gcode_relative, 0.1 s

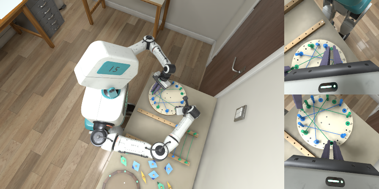R 516 57 76, -10 37 -92, 96 26 0, 13. L 320 160 76, -28 -28 -92, -71 71 0, 13. Base. Camera 235 -307 1184, 0 36 -93, 99 11 5

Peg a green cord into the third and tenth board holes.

T1 G91 G1 X0.8 Y0.2 Z-0.1 A0.0 B0.0 C0.0 S0.0
T2 G91 G1 X0.0 Y0.0 Z0.0 A0.0 B0.0 C0.0 S0.0
